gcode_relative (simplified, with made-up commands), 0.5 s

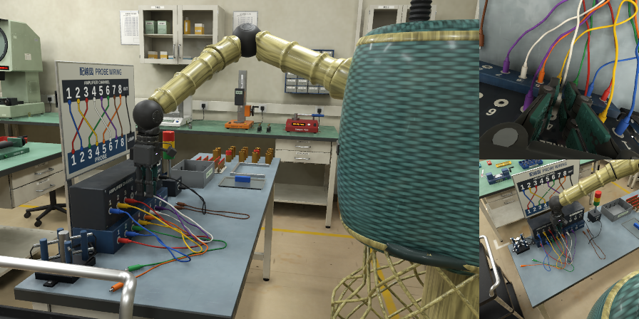R 748 -66 137, 5 0 -100, -4 100 0, 11. Base. Camera 255 945 492, 20 -95 -22, -98 -21 3

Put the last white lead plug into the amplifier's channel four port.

G91 G1 X1.7 Y1.7 Z-6.7 A0.0 B0.0 C0.0 S0.0
